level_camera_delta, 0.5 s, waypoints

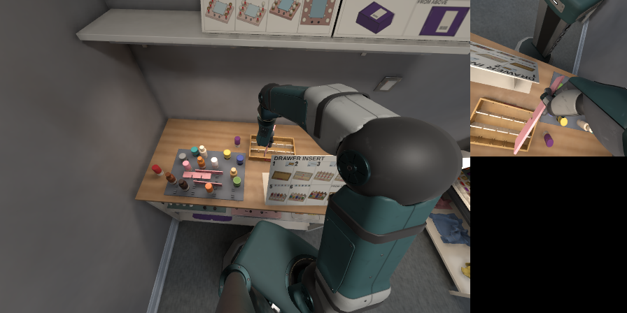R 141 542 430, 29 80 53, -38 60 -70, 0, tips 40 73 97, 20 42 117, 6 40 64. Base. Head 35 58. Camera 850, 0 85 53, 100 0 0

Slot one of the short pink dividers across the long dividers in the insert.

R500588567498486500500t497498502i500501500m500500500 B500500500
